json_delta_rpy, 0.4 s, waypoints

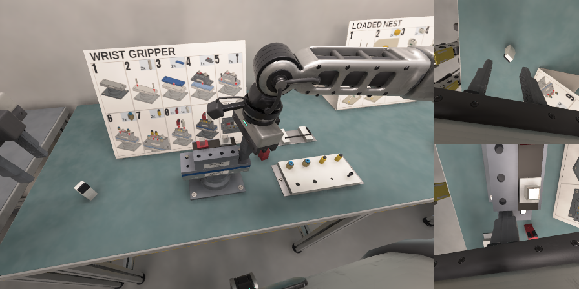R 351 -140 974, 2 11 -99, 99 11 3, 0. L 378 280 1034, 0 0 -100, 100 -9 0, 46. Base. Head -13 50. Camera 114 -17 1314, 63 -15 -76, -23 -97 0

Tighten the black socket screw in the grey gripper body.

{"right": {"position": {"x": 0.3, "y": 0.3, "z": 2.6}, "rotation": {"roll": -0.7, "pitch": -2.0, "yaw": 23.6}}, "left": {"position": {"x": 1.2, "y": -0.4, "z": -0.1}, "rotation": {"roll": 0.0, "pitch": 0.1, "yaw": 0.9}}, "base": {"forward": -0.5, "left": 0.0, "turn_left": 0.0}}
